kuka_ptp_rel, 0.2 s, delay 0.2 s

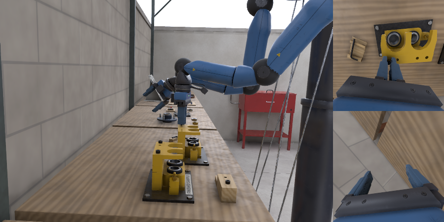R joints 28 -3 106 -7 -56 -64, 515 -469 171, 61 -43 -66, -34 61 -71, 94. L joints -44 28 70 0 -99 9, 458 -146 130, 0 0 -100, 56 83 0, 11. Torso joints 831. Base. Camera 865 966 348, -29 -95 -15, -96 29 3

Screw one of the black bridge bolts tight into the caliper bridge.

R: PTP_REL {A1 0.03, A2 0.04, A3 -0.06, A4 0.04, A5 0.02, A6 -0.03}
L: PTP_REL {A1 0.04, A2 0.46, A3 -0.78, A4 0.19, A5 -0.04, A6 -23.29}
L: GRIP(0.1)
